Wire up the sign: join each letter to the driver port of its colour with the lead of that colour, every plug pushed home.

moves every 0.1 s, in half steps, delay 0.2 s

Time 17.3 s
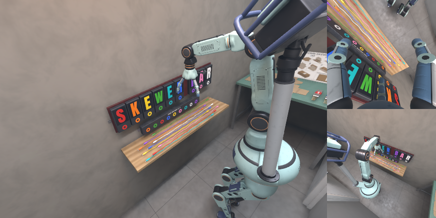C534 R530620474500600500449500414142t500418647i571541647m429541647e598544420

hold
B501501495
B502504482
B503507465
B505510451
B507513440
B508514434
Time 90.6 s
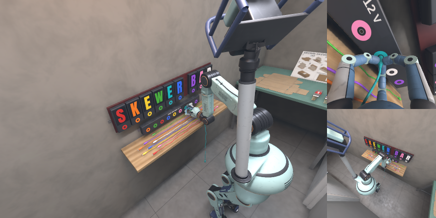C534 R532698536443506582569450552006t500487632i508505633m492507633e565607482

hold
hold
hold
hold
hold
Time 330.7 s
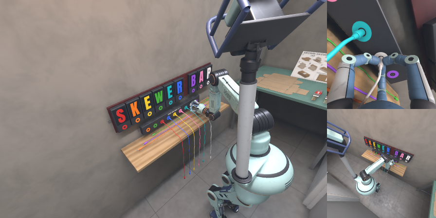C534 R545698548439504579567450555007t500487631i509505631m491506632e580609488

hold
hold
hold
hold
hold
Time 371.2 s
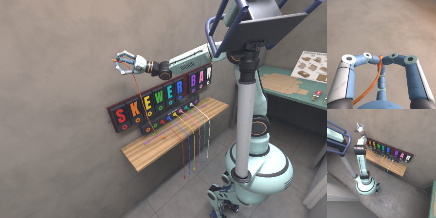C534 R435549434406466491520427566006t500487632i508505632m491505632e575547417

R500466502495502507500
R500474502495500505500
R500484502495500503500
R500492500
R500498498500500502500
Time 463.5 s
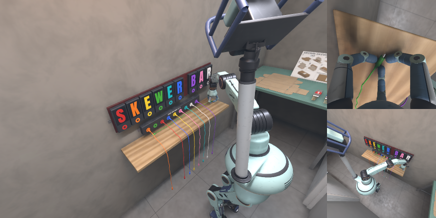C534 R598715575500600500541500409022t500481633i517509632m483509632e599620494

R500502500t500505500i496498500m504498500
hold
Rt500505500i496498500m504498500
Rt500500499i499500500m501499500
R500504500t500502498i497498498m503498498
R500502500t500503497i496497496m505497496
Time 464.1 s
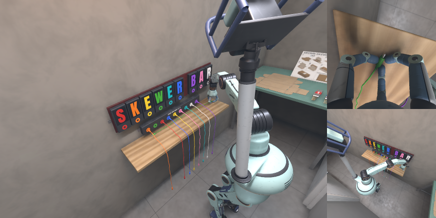C534 R598715575500600501541501409016t500484633i514508633m486509633e599620494

R500494500m504497497
R500484500t500503499i498498499m503497498
R505472495i500499501m501497499
R514468488
R533474473498498500500
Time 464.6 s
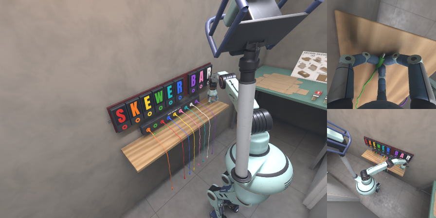C534 R598714575500600501541501409013t500484632i511507630m488508631e599619494

R550484458
R564494446500496500500
R575498438500496500500
R578500434498496500500
R576502436
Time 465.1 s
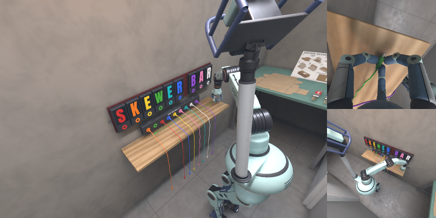C534 R609708567500600500543501410014t500484632i512507632m487508632e603604490

R560510445500498500500
R542518456t500503498i501498500m501496499
R518524475
R502526488498498500500t500504498
R499522496
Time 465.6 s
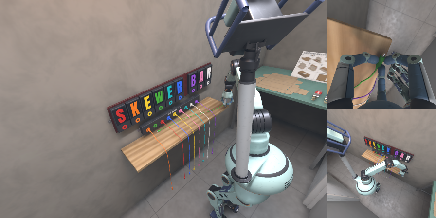C534 R626710551499600501545501411014t500484632i512507632m487508632e611593485

R498512500
hold
hold
R500500500
hold
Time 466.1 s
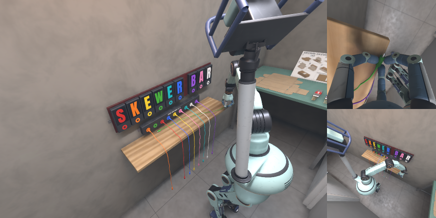C534 R627715550500600500546500411014t500484632i512507632m487508632e612595486

Rt500503498i501499500m501498499
Rt500501499i500499500m500499499
Rt500499500i501501500m499500500
Rt500497500i503502500m497501500
Rt500495500i505503500m495502500
Rt500491499i509505500m492505500
Rt500493500i508504501
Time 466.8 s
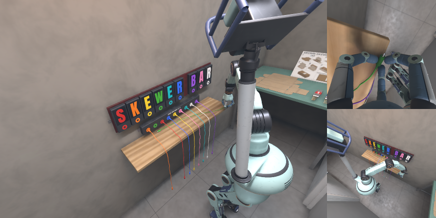C534 R627715550500600500546500411018t500482633i514508632m485508632e612595486

hold
hold
hold
hold
R500494500
R500486500502500500500
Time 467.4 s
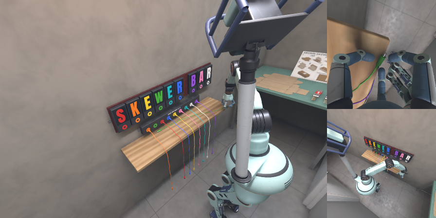C534 R627715550500600500546500411035t500474633i522513632m478513632e612595486

R500478498506502501500
R498474498510502502500
R497480495518504503500
R495488493526506504500
R493494491528506501500
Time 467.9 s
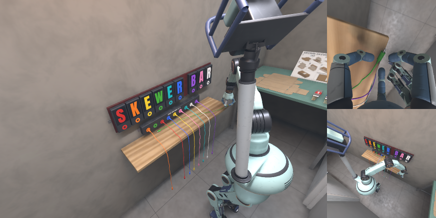C534 R626710549499600506545506411036t500474633i522513633m478513632e611590483

R493496491531506497500
R491498490530506491500
R494498489527508484500
R491500490526506480500
R489500492524504476500
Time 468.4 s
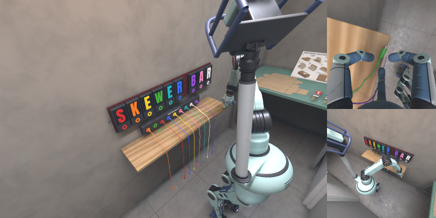C534 R625708548503594533540529413036t500474633i522513633m478513632e609580477

R491498492521504473500
R493498491517504470500
R493500491514502466500
R493500493512502465500
R493500495510504465500
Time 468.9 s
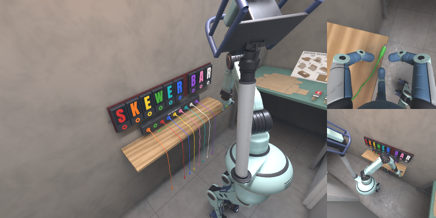C534 R623707546527582550545535418036t500474633i522513633m478513632e600578475

R492500497510504465500
R492500497508504465500
R493500495506504464500
R493500495504504466500
R492500497503506468500
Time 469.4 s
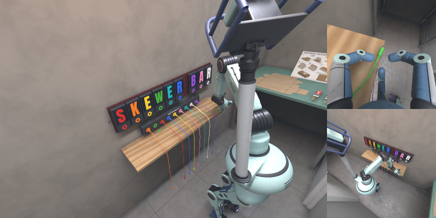C534 R622707545553565555553526419036t500474633i522513633m478513632e589584478

R494500497502506476500
R496500497503504484500
R500500498501502492500
hold
hold
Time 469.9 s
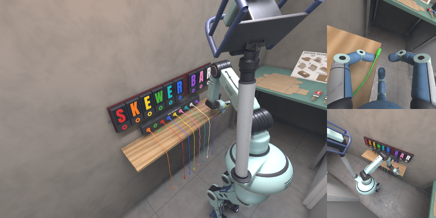C534 R621706543568550554554516417036t500474633i522513633m478513632e581592481

hold
R507508505500496498500
R514516513502492498500
R523524518502488498500
R527528519502486498500
R526526516502490498500
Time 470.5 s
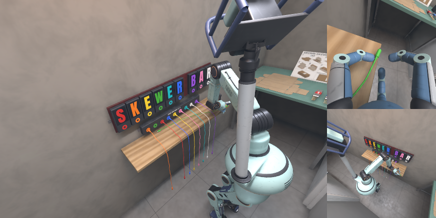C534 R622708544568549555556515418036t500474633i522513633m478513632e582594483

R518520515
R511514510500498500500
R505510505
hold
hold
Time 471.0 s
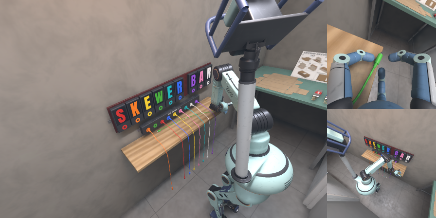C534 R628714549564547561562516423036t500474633i522513633m478513632e586600487

hold
Rt500506500i496498500m504498500
R502500502
Rt500505500i496498500m504497500
R500498500t500503500i496498500m504497500
Rt500503500i496498500m504497500
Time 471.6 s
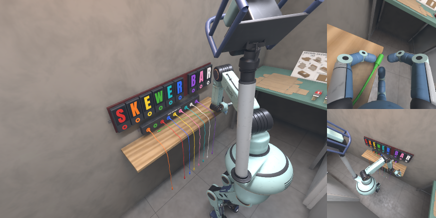C534 R628715550563547561562516423028t500479633i519511633m481512632e587601487

R500500500t500503500i496497500m504498500
Rt500504500i496497500m504498500
Rt500504500i496497500m504498500
Rt500504500i495498500m504498500
Rt500504500i495498500m504498500
